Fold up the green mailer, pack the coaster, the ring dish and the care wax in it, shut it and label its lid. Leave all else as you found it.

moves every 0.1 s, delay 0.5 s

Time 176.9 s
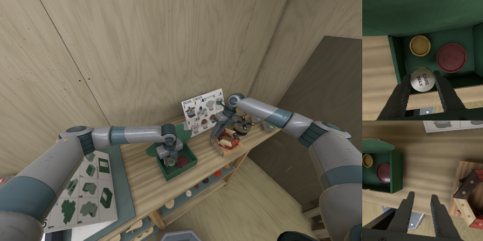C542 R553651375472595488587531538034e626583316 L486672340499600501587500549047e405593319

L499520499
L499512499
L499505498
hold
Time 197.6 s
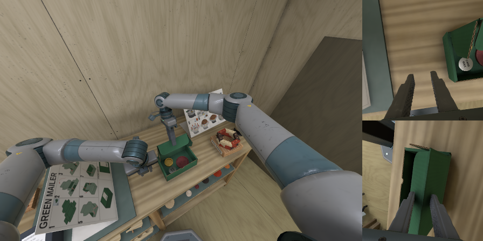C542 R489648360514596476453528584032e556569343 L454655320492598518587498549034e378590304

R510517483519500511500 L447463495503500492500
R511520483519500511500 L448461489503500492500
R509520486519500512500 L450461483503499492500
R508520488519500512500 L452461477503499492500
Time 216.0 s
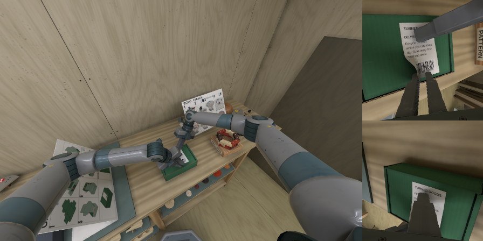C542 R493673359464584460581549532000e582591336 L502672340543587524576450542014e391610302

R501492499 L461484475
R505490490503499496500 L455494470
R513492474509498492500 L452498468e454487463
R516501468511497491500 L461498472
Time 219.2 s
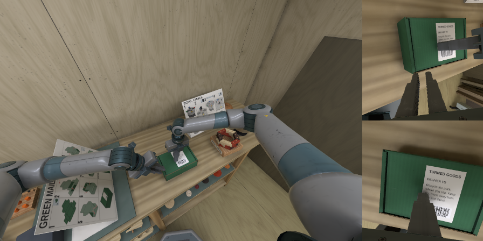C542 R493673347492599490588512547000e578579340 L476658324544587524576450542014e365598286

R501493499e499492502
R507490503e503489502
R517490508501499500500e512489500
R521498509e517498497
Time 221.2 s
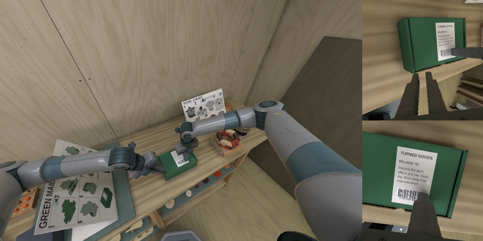C542 R508675349500600500588500548000e587576339 L476658324543587524576450542014e364598287

R489508518e482504503
R495512508
hold
R501500499
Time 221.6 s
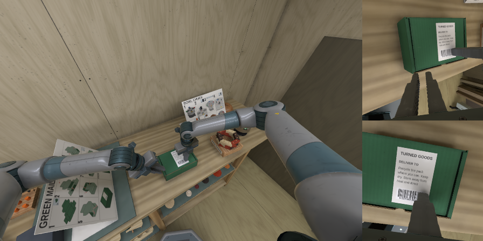C542 R508674349500600500588500548000e587575339 L476658324543587524576450542014e365598286

R501493499
R497489507
R488489522
R485497526
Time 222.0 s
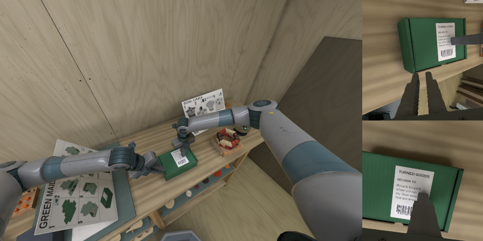C542 R504675356500600500588500548000e582576340 L476658324544587524576450542014e365598286

R489508519
R496512507
hold
R502500499
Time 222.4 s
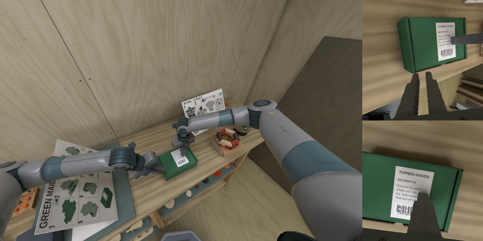C542 R504674357500600500588500548000e581575340 L476659324543587524576450542014e364598286

R502493499
R502490499
R501490499
hold
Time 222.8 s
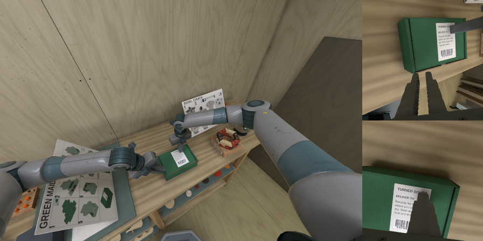C542 R500675364500600500588500548000e576577341 L476659324544587524576450542014e365598286

hold
hold
hold
hold
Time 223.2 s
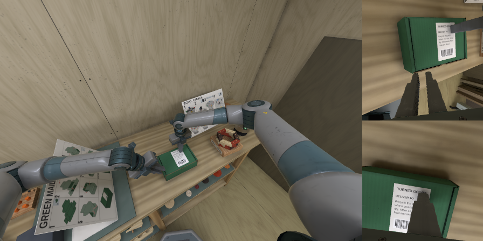C542 R500673364500600500588500548000e577576341 L476659324544587524576450542014e365598286

hold
R501499499
Re497497501
hold
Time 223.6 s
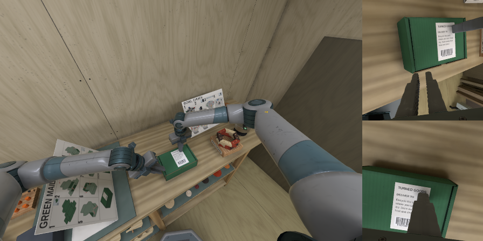C542 R500673364500600500588500548000e577575341 L476658324543587524576450542014e365598286

hold
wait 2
R505479500500500500540 L501499499500500500540
R511460500500500500540 L501499499500500500540
R526452502500500500540 L501499499500500500539
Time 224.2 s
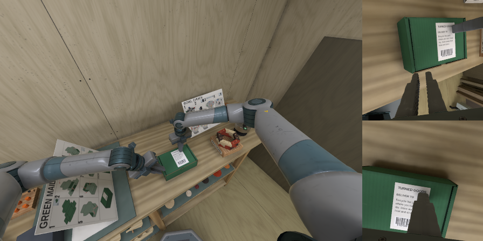C542 R500673364500600500588500548000e576574341 L476659324544587524576450542014e365598286

R542459502500500500527
R553465504e548477490
R558468505e549478487
R559469505e547478485
R559470505e547480482
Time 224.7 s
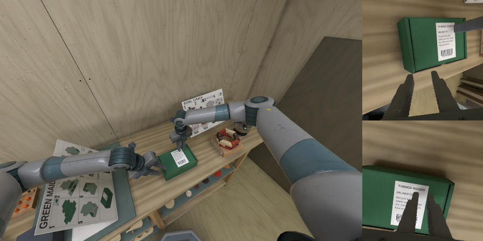C542 R501667365500600500588500548033e579571341 L476659324544587524576450542052e365598286

R559470505e546480480
R555471504
R539479503
hold
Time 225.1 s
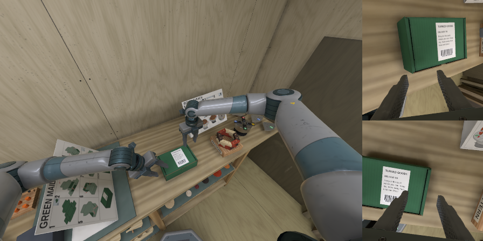C542 R520652366500600501588500548060e599560337 L476659324544587524576450542060e364599286

R505497499
hold
R499499499
hold
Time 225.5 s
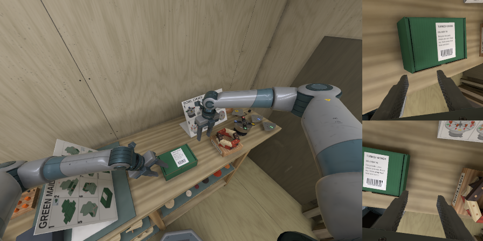C542 R538643368500600500588500548060e612554331 L476658324544587524576450542060e364598286

hold
L501499498
hold
hold
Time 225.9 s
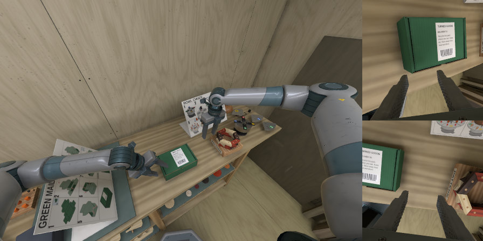C542 R542640369500600500588500548060e615553329 L476658324544587524576450542060e364598287

hold
L498480502
R500499498 L496460507
L494445511e493464513
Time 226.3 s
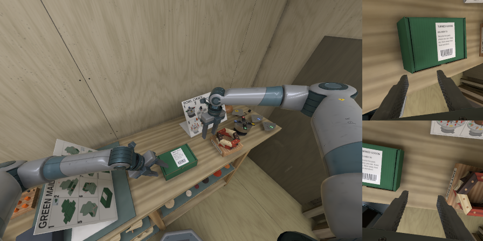C542 R542640369500600500588500548060e615553329 L476658324544587524576450542060e364598287

L494446511e494463513
L496462507e496473509
R500499499 L498481503
hold
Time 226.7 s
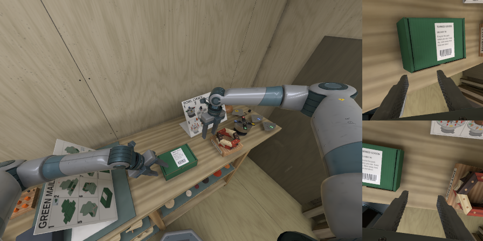C542 R542640369500600500588500548060e615553329 L476655324544587524576450542060e364598287

hold
L500499499
hold
hold
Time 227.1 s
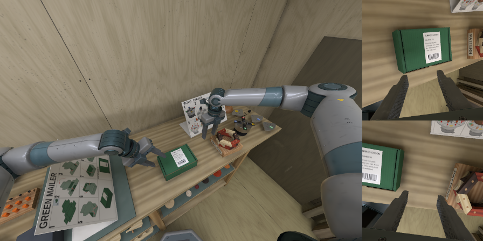C542 R542641369500600500588500548060e615553329 L474639328543587524576450542060e362586291

hold
hold
hold
hold
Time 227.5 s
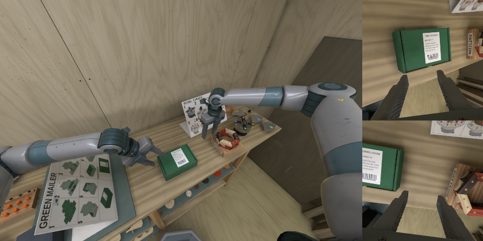C542 R542641369500600500588500548060e615553329 L474639328544587524576450542060e362586291

hold
hold
hold
hold
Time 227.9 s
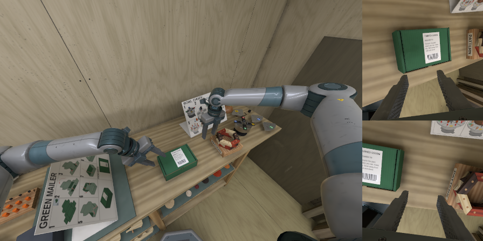C542 R542641369500600500588500548060e615553329 L474639328544587524576450542060e362586291

done
